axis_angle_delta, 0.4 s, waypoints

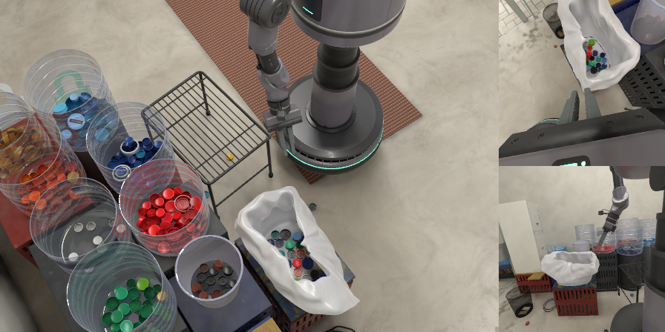R 341 189 596, 12 47 -88, 97 -26 0, 14. Camera 875 903 2199, -22 -41 -89, -83 56 -5

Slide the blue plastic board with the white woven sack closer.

position: 0.1 0.0 -9.8
